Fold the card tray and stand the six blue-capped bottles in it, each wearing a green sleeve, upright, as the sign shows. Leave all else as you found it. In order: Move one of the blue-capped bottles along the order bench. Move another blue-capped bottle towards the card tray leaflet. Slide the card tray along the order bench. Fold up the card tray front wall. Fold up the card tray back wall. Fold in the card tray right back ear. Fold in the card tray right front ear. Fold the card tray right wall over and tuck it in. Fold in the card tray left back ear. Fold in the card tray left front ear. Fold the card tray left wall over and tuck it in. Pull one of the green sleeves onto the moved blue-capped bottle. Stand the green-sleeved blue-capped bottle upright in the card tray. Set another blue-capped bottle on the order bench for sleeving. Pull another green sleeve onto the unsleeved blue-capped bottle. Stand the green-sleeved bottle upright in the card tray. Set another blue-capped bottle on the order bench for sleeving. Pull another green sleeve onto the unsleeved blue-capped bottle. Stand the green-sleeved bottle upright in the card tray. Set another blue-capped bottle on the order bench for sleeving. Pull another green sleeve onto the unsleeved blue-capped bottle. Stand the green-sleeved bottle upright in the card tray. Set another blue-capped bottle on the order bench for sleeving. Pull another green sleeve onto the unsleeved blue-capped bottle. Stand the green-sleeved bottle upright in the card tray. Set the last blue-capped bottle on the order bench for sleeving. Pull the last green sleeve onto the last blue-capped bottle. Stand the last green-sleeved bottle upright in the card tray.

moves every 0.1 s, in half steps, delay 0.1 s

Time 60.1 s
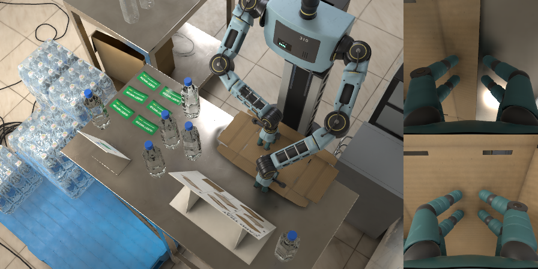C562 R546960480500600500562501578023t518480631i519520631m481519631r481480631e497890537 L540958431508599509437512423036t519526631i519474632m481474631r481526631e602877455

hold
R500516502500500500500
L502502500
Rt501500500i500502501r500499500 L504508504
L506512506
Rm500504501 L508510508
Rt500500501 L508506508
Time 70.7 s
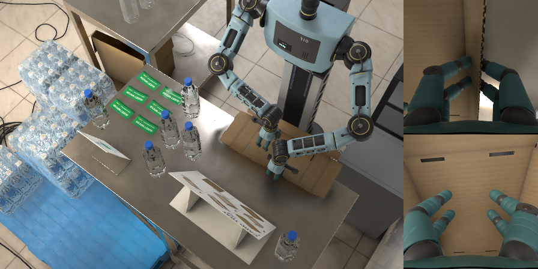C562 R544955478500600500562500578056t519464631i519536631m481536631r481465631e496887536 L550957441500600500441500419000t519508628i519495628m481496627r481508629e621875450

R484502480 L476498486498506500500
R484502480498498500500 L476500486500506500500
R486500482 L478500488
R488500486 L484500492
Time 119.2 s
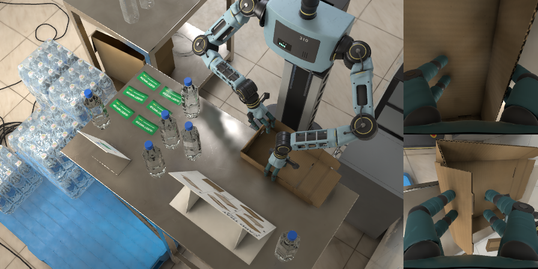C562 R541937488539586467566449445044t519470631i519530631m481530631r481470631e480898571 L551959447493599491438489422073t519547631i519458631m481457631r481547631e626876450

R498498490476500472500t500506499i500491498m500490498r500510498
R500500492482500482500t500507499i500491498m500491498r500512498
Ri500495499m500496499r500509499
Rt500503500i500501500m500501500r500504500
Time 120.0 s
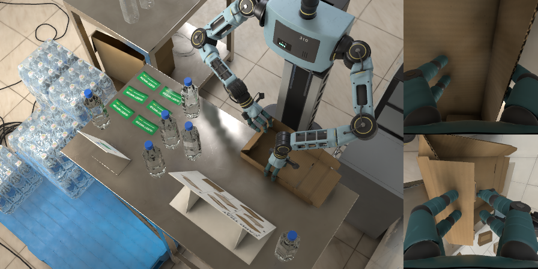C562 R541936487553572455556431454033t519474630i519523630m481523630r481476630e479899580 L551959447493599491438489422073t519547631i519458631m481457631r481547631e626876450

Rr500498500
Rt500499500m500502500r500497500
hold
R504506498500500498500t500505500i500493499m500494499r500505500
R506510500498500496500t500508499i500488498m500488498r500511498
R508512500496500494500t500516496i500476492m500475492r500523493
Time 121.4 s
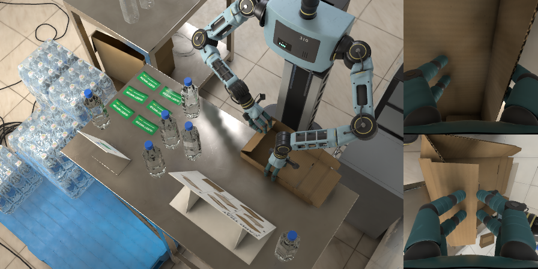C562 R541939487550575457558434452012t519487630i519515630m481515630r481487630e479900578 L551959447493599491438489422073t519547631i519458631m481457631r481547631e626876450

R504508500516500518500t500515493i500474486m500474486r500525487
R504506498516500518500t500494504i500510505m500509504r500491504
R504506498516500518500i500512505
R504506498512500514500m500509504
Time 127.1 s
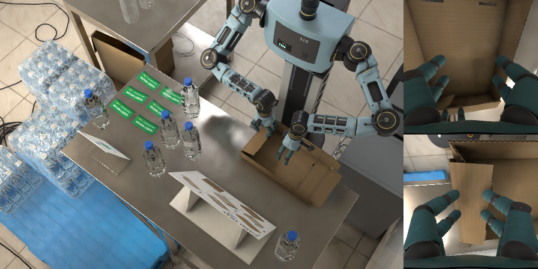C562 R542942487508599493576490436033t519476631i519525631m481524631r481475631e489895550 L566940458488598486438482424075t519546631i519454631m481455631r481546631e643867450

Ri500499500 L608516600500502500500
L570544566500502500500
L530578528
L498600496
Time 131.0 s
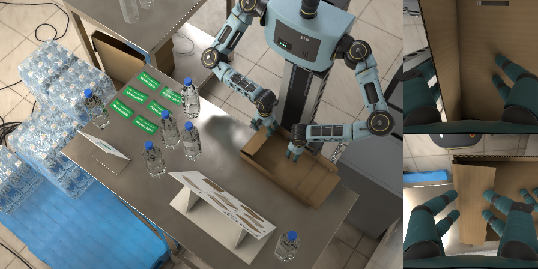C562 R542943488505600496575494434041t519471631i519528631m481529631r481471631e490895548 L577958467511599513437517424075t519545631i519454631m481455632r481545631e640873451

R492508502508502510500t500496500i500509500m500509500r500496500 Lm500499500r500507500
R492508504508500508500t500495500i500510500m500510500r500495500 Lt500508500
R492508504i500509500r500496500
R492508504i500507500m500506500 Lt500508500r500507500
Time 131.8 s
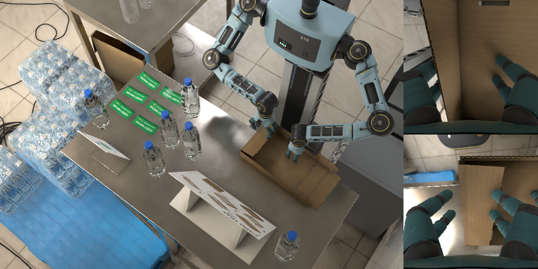C562 R540945490501600499575499434058t519465631i519539631m481540631r481466631e490895548 L577958467511599513437517424075t518546631i519454631m481454632r481545631e640873451

R498518496494500494500i500499501m500498501 Lt500509499
R500518496494500492500t500501500i500500501m500500501r500501500
R500518496t500502500i500495501m500496500
R500518496i500495500m500495500
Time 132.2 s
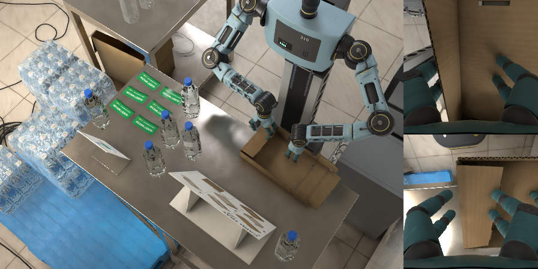C562 R540947489504600496575495434057t519465631i519539631m481538632r481466631e490896550 L577958467511599513437517424076t518546631i519454631m481454632r481546631e640873451

R498520496r500501500 Lr500508499
R498520496t500501500i500499500m500499500r500502500
R498520498t500509498i500488498m500488498r500513498
R498520498502500502500t500517496i500476495m500476495r500525494
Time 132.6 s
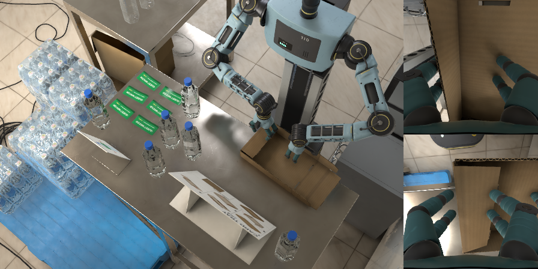C562 R541949489505600495575493434052t519467631i519536631m481535631r481467631e490897551 L577958467511598513437517424076t518546631i519454631m481454632r481546631e640873451

R498520498504500502500t500520495i500471492m500470492r500528491 Lr500508500
R500520496504500504500t500508499i500489498m500489498r500514497
R498502496500500500500t500500501i500507502m500505502r500503500 L498502496500500500500
Rt500497501i500513504m500511503r500500501
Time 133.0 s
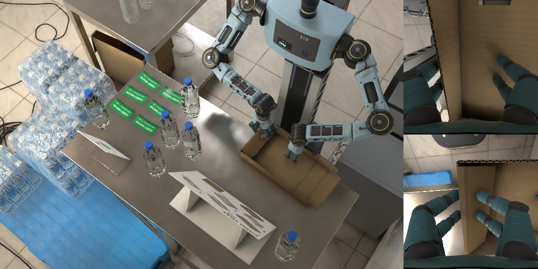C562 R540951490503600496575495434025t519477630i519518628m481518628r481478629e490897550 L577958468511599513437517424078t519548631i519454631m481454632r481547631e640873451

Ri500508502m500508502 Lt500506500
Rr500501500 L500502498t500501500r500506500
Lt500498501
R502500504t500506499i500495499m500495499r500507498 Lt500497501r500505500
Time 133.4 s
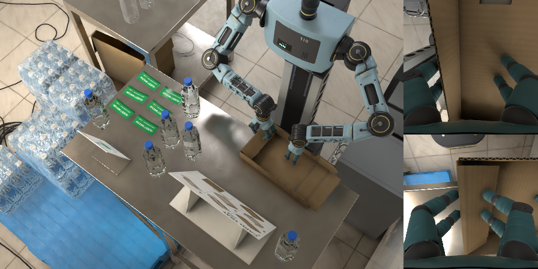C562 R540951489504600496575494434035t519475630i519526630m481525630r481476630e490897551 L577958467510599512437516424083t519553631i519454631m481454632r481549631e641873451

Rt500496501i500503501m500504501r500495501 Lt500495501r500504500
Rt500498501i500500501m500501501r500497501 Lt500494500r500502500
R504506502502500500500t500501500i500498500m500498500r500503500 Lt500493500
R506512502504500502500t500507499i500492499m500491499r500510498 Lr500501500
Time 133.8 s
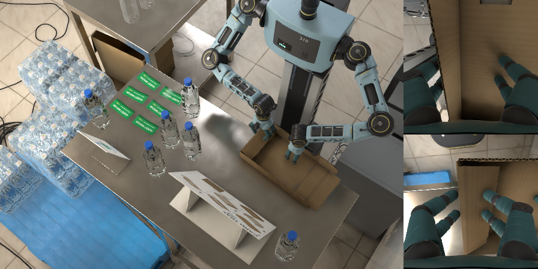C562 R540951489504600496575494434036t519474631i519526630m481526630r481474631e490897551 L577958467510599513437516424077t519547631i519454631m481454632r481549631e641873451

R506518502506502504500t500509498i500487497m500487497r500515496 Lt500498500
R506522502506500506500t500505499i500493499m500492499r500509498 Lr500499500
R506526500t500503499i500497499m500496499r500506499
R506528500504500504500t500501500i500501501m500501500r500503500 Lr500498500
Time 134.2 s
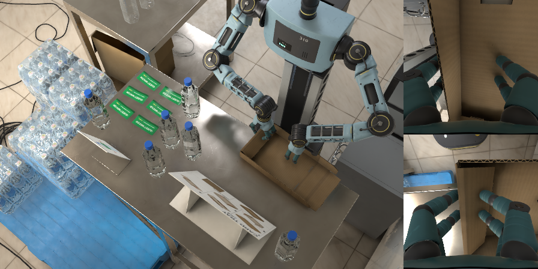C562 R540953489502600498574498433027t519477630i519521630m481521630r481477630e491898550 L577958467510599513437516424075t519546631i519454631m481454632r481549631e641873451

R506528500t500501500i500504501m500503501r500502500
R504526500502500502500t500500501i500505501m500504501r500502500 Lr500497500
R502522500m500503501r500502500
R502520500t500501500 Lr500496500
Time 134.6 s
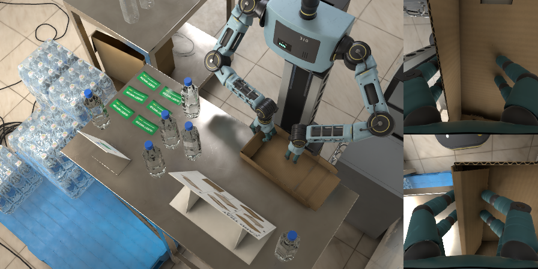C562 R540956489500600500574500433033t519475631i519524630m481524630r481475631e493898549 L577958467510599513437516424075t519546631i519454631m481454632r481549631e641873451

R500514502t500507498i500493499m500493499r500511497 Lt500501500r500495500
R498510504t500513496i500483496m500483495r500520494
R496506506t500513496i500483495m500482495r500520493 Lr500496501
R498504506t500513496i500483494m500483494r500520493 Lr500500501
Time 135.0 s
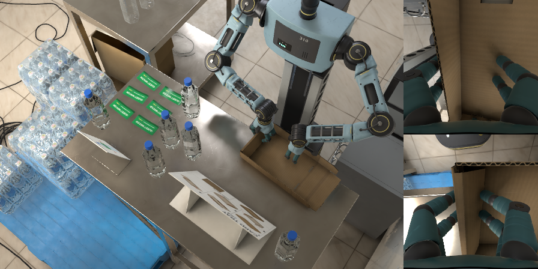C562 R540958489500600500574500433022t519480630i519519629m481518629r481480630e493899549 L577958467511599513437517424076t519546631i519454631m481454632r481545631e641873451

R498502504m500486495r500518493 Lr500501500
R496502506t500510497i500486495m500485495r500519493
R496502506t500510496i500485494m500484494r500519492 Lr500502500
R494502508t500511496i500483493m500483493r500520492
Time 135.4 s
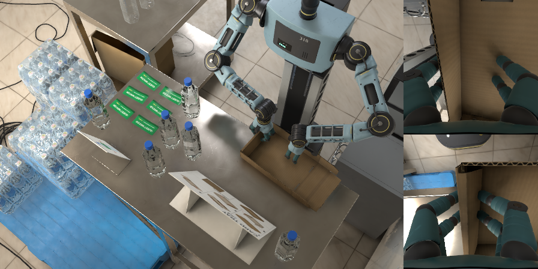C562 R539958490500600500574500433018t519483629i519517629m481517629r481483629e492899550 L577958467511599513437517424076t519546631i519454631m481454632r481545631e641873451

R494502508i500481492m500481492r500520491
R494502508t500511496i500480492m500480491r500521491 Lr500502500
R494502508t500512495i500479490m500478490r500522490
Ri500478490m500477489r500523489 Lr500502500
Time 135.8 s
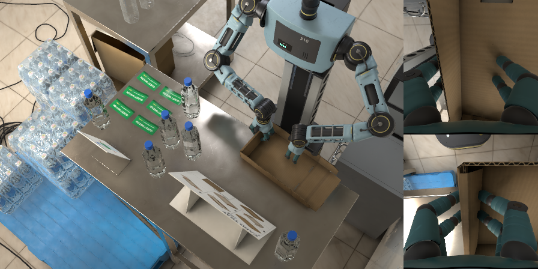C562 R539958490500600500574499433017t519484629i519517629m481517629r481484629e492899551 L577958467510599513437517424076t518546631i519454631m481454632r481545631e641873451

Rt500513494i500476488m500476488r500524488
Ri500475488m500475487 Lr500502500
Rt500514494i500474487m500474487r500526487
Rt500515494i500474487m500473486r500527486
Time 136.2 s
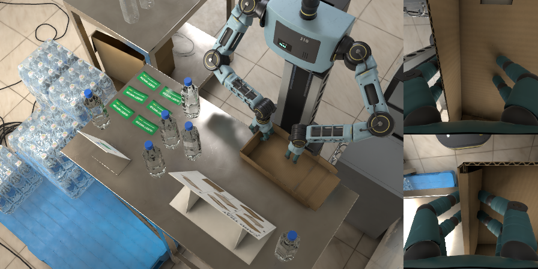C562 R539958491500600500574499433016t519484628i519517629m481516629r481484629e492899551 L577958467511599513437517424076t518546631i519454631m481454632r481546631e641873451

Rt500515493i500474486r500527485
Rt500515493m500476487r500527485
Rt500516493i500477487m500476487r500528483
Rt500517493i500476487m500475486r500529483
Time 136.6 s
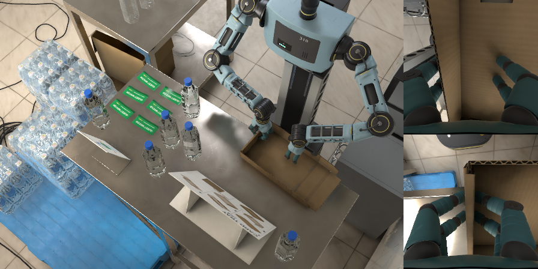C562 R538959491500600500574500433004t519489627i519509626m481509626r481489627e492899551 L577958467511599513437517424076t519546631i519454631m481454632r481546631e641873451

Rt500517492i500475486m500474485r500530482
Rt500518491i500474484m500473483r500531480
Rt500519490i500472482m500472481r500532478 Lr500502501
hold
Rt500520489i500471480m500470479r500534476
Rt500521488i500470479m500470478r500534475
Ri500469478m500469477r500535474
R496498504500498500500t500522487i500469477m500468476r500536473 L498502508502498498500r500502500
R492498508500496500500 L494502514
R486498510500494500500 L492502520502496498500
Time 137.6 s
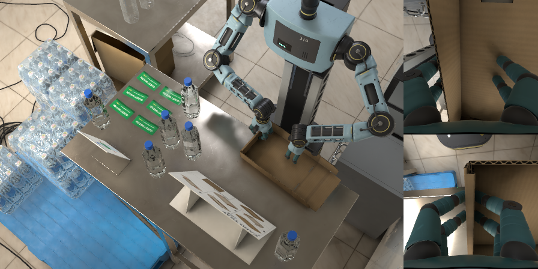C562 R538958491500600500574500433003t519490628i519509627m481509627r481490628e491899551 L577958467510599513437516424076t519547631i519454631m481454632r481546632e641873451

R482498514500494500500 L488502526502494498500
R480498516500492500500 L488502528502492498500
R480500516500492500500 L488502528500492498500r500499500
R482500516500492500500 L488502528500492498500r500499500
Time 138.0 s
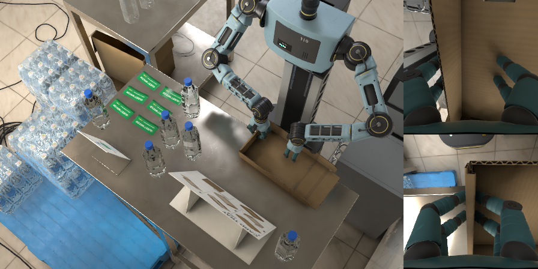C562 R536958493500600500577500436003t519490627i519509627m481509627r481490628e489898554 L575958470510599514440517422076t519547631i519454631m481454632r481548631e639874451

R482498514500492500500 L490500526
R486498512 L492500522502494498500
R490498508500496500500 Lr500499500
L498504508
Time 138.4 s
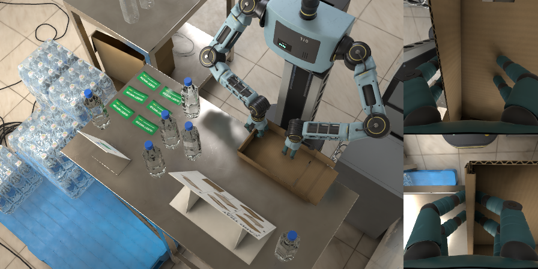C562 R533958494500600500579500438003t519490627i519509627m481509627r481490628e487898555 L574958473510599514443517420076t519547631i519454631m481454632r481547631e638875451

L500510504
L500512504r500498500
L502512504
hold
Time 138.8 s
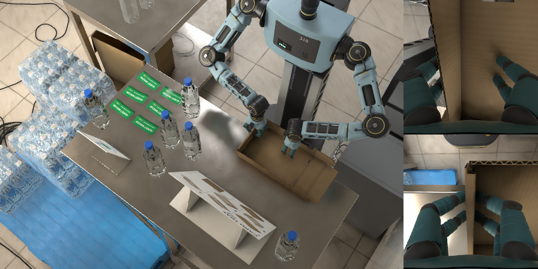C562 R533958495500600500579500439003t519490627i519509627m481509627r481490628e487898556 L573958473509599514443517419076t519546631i519454631m481454632r481546631e637875451

hold
Rt500514493i500478487m500477487r500526485
Rt500503498i500494497m500494497r500507497
Rt500499500i500502500m500501500r500499500 Lr500500501
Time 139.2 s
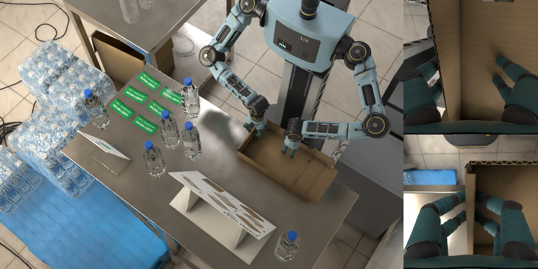C562 R533958495500600500579500439003t519490628i519509628m481509628r481490628e487898556 L573958473509599513443515419075t519545631i519454631m481454632r481546631e637875451

R500500502t500497500i500503500m500503500r500497500
L502510504
Ri500501500
Rr500499500
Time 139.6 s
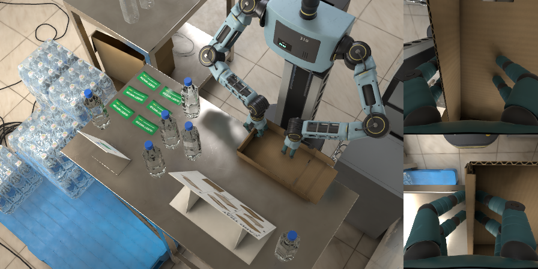C562 R533958495500600500579500439010t519487628i519513628m481513628r481487629e487898556 L573958473508599513443515419075t519545631i519454631m481454632r481546631e637875451

Lt500502501
R500498500t500501500i500499500r500501500
R500494500m500499500r500501500
R500480498t500496501i500504501m500505501r500495501 Lr500500501
R500446498t500493502i500507502m500507502r500493501
R498418498t500492503i500508503m500508503r500492502
R488414498t500494502i500507502m500507502
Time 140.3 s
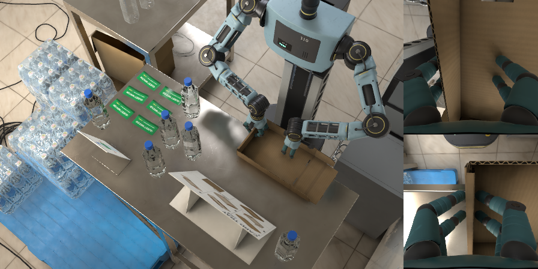C562 R533956495500600500579500439016t519484629i519516629m481516629r481483629e486897555 L573958473509599512444515419075t519545632i519454631m481454632r481546631e637875451

R476428500r500496501 Lt500503500
R464458502
R462484504t500499500
R472502504
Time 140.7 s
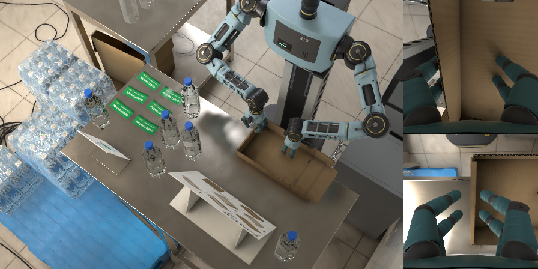C562 R530944494500600500579500439028t519478631i519522631m481522631r481478631e483894555 L573958473508599512444515419075t519545632i519454631m481454632r481546631e637875451

R484512504
R494516502 Lt500503499
R498516502
R498516500
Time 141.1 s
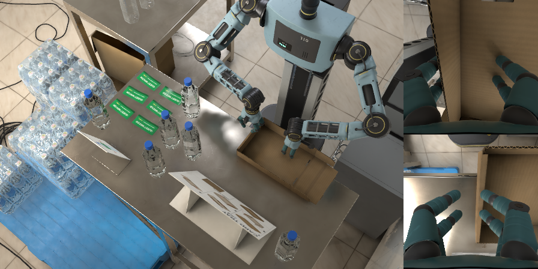C562 R527945495500600500579500439029t519477631i519522631m481522631r481477631e482893557 L573958473508599513444515419076t519546631i519454631m481454632r481546631e637875451

R500516500
Ri500501501m500501501
R498512502i500502501 Lr500501500
Rm500502501
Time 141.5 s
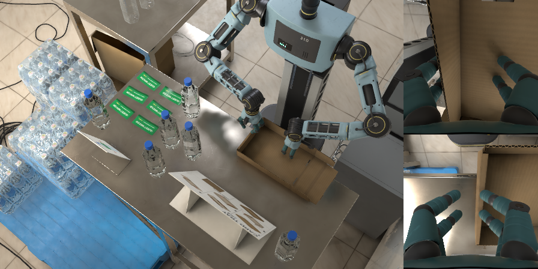C562 R527946495500600500579499439028t519477631i519521630m481521630r481477631e482894557 L573958474508599513443515419078t519548631i519454631m481454632r481546631e637875451

Ri500503502m500503501 Lt500500501
Ri500504502 Lt500499501r500500501
Rm500504501
Ri500504502
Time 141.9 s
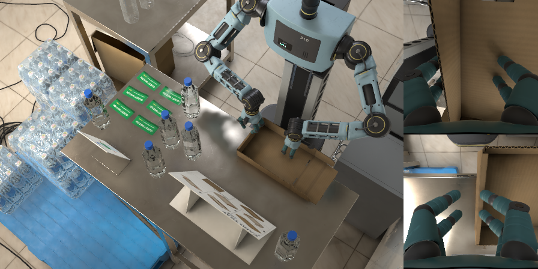C562 R527946495501600499579499439028t519477631i519522630m481522630r481477631e482894557 L573958474508599512443515419078t519548631i519454631m481454632r481546631e637875451

Lt500498501
R498504502t500491500i500514502m500513501r500491500 L502504504
R498488502t500482500i500526501m500525500r500483500 L506486508
R502470500502494502500i500529500m500526499r500484500 L508456510t500498500
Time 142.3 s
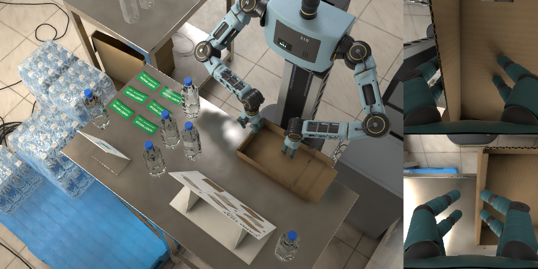C562 R527946495501600500579499439031t519475631i519522630m481524631r481476631e482894557 L573958473508599512443515419077t519548631i519454631m481454632r481546631e637875451

R510460492500476502500t500491500i500517499m500512499 L510414512t500497500
R520460484500452502500i500501499m500500499 L510386510502506500500t500499500
R530470470500428502500i500494500m500495500 L512394498504522502500
R538480458500410500500 L512420478508540504500t500501500
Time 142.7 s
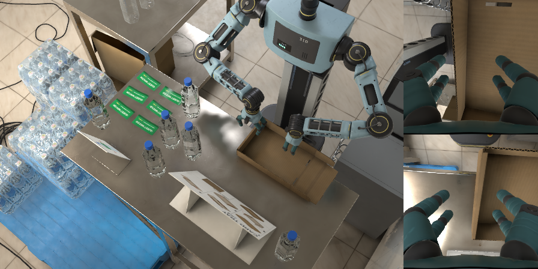C562 R527942493500600500585500447070t519460631i519546631m481545630r481461631e482892555 L574949475509599514443517419075t519545631i519454631m481454632r481546632e640872451

R544488446500396500500i500496500 L514444454510560506500
R548494440500388500500 L518458434512574508500
R550500438498384500500 L522466418514586510500
R552506440498384500500m500499500 L528470410516594512500e522470502
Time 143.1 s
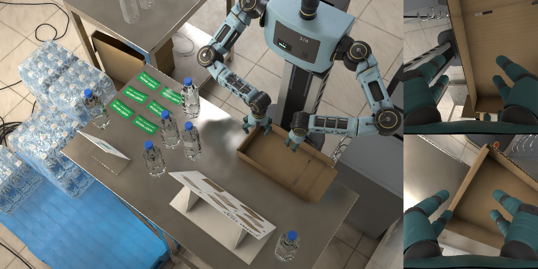C562 R534939486500600501600500496064t519460631i519541631m481541631r481460631e486888545 L576938469510598515424518438076t519546632i519454631m481454632r481546632e644866451

R548514444498388500500 L528472402516598514500
R544520448498394498500 L530474398516602514500
R534526460498406498500 L528476398516602514500
R526536472498422498500 L528480400516600514500
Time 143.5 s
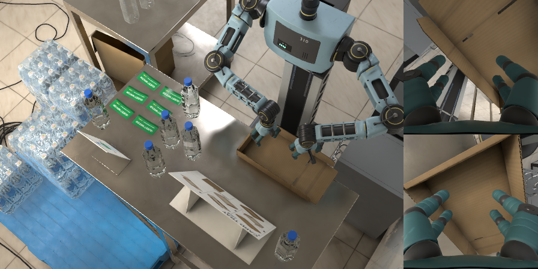C562 R541941476500600501585500553064t519460631i519540631m481541631r481460631e493884536 L581933454512598518402515484076t519546631i519454631m481454632r481546632e648862451

R518550480498450500500 L526482406514596514500
R514562484 L524484414512588514500
R516568484e538514488 L522486424510578512500
R514570486 L518490438508564508500
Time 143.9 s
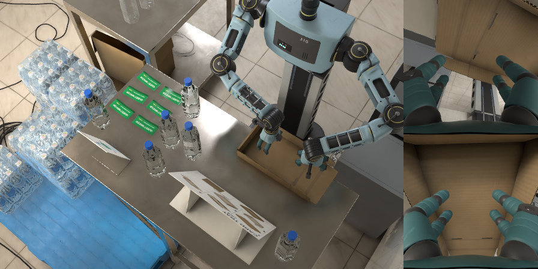C562 R545948472500600501562499578064t519460631i519540631m481541631r481460631e499884532 L585931439514597519407507536076t519546631i519454631m481454632r481546632e649861451

R510560490 L512492460506542506500
R506550496498500500500
R502536502
R500526504
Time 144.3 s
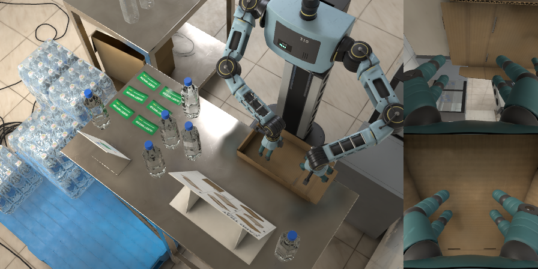C562 R547958470500600501561499579064t519460631i519540631m481541631r481460631e504887531 L588929431516597519420501560076t519546631i519454631m481454632r481546632e648860451

R498520504
R500518504 L500500502
Rm500500501
Ri500500501m500500501r500500501
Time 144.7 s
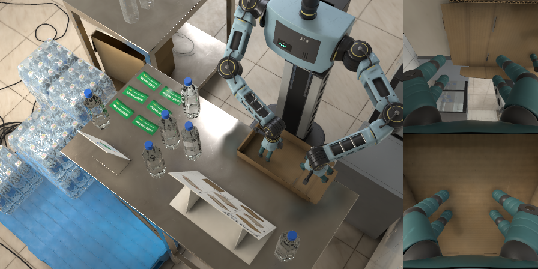C562 R547960470500600500561500579064t519460631i519540630m481540630r481460631e505888531 L588929431515597518421501561076t519546631i519454631m481454632r481546632e648860451

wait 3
Rt499500501
Rm500500501
hold
Ri500500501 L498500498
hold
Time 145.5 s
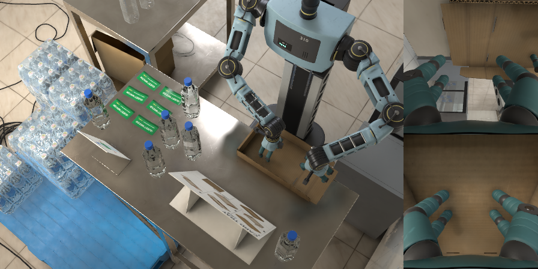C562 R547960470500600500561500579064t519460631i519540631m481540631r481460631e505888531 L588929431516597518421501561076t519546631i519454631m481454632r481546632e647861451

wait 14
Rt499500500
hold
hold
hold
hold
hold
Rt500500499
Ri500501500
hold
Rt500500501
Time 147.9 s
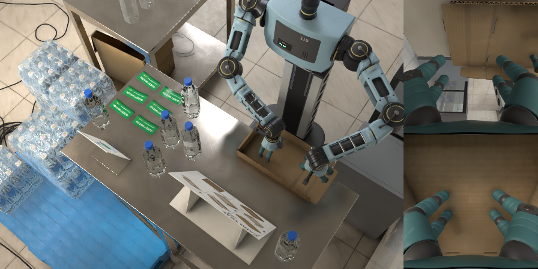C562 R547960470500600500561500579064t518460630i519540631m481540631r481460631e505888531 L588929430516597518421501561076t519546631i519454631m481454632r481546632e647861451

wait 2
Rt501500500
hold
Rm500499501
hold
Ri500500501
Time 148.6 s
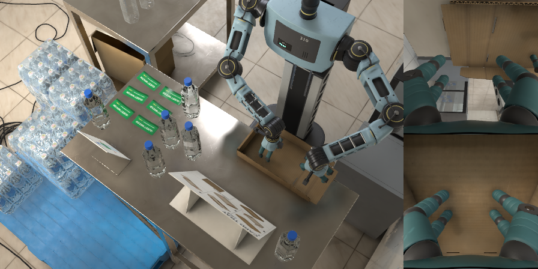C562 R547960470500600500561500579064t519460631i519540631m481540631r481460631e505888531 L588929430516597518421501561076t519546631i519454631m481454632r481546632e647861451

hold
hold
Rt500500501
hold
hold
hold
hold
Ri500501500
hold
hold
Rm500499500
Rt499501500
Rm500499500
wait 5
Rr500499500
hold
hold
hold
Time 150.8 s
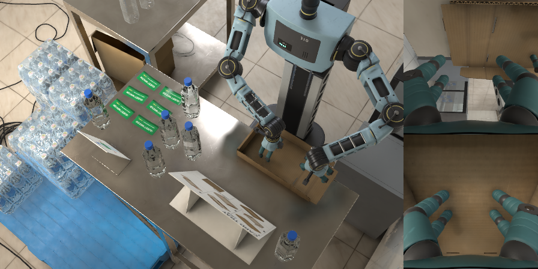C562 R547960470500600500561500579064t518460631i519540631m481540631r481460631e505888531 L588929430515597518421501561076t519546631i519454631m481454632r481546632e647861451

hold
hold
hold
hold
hold
Rm500499501
hold
Rt500501500
Ri500500501
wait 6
L490496490t500495500i500505500m500505500r500496500
L482496480t500489500i500512500m500511500r500490500
L470498466t500489500
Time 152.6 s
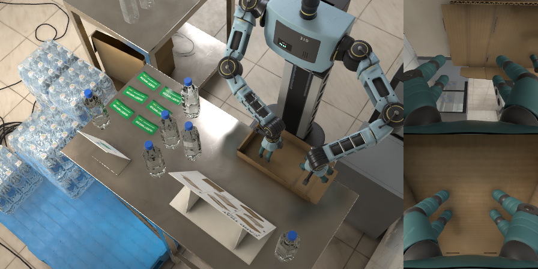C562 R547960470500600500561500579064t518460631i519540631m481540631r481460631e505888531 L587929430516597519421501561074t519545632i519455631m481454632r481546632e647861450

L464502456t500489500i500512500m500511500r500490500
L458508448500502500500t500488500i500512500m500511500r500489500
L454512442t500488500i500512500m500512500r500488500
L452516440t500487499i500512499m500513499r500487499
